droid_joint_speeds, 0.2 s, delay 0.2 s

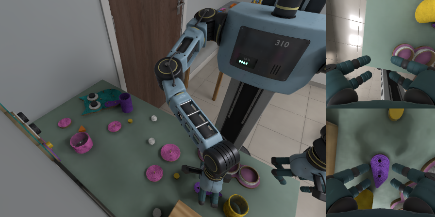R joints 72 4 -92 69 -105 80 41, 480 36 13, 0 0 -100, -91 -42 0, 40, tips 19 -28 113, 19 28 113, -19 28 113, -19 -29 113. L joints 98 70 -110 134 -97 79 -13, 348 233 101, 0 0 -100, 23 -97 0, 35, tips 18 26 110, 19 -26 110, -19 -25 110, -19 26 110. Torso joints 669. Base. Camera 729 43 618, -56 -42 -72, -60 80 -1

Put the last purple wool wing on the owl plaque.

[-0.01, -0.02, -0.01, -0.03, -0.01, -0.02, -0.01, 0.69, 0.000, 0.015, -0.015, 0.000, -0.015, -0.014, 0.000, -0.015, -0.014, 0.000, 0.016, -0.010, 0.00, 0.00, 0.00, 0.00, 0.00, 0.00, 0.00, 0.69, 0.000, 0.000, 0.000, 0.000, 0.000, 0.000, 0.000, 0.000, 0.000, 0.000, 0.000, 0.000, 0.000, 0.000, 0.000, 0.00]
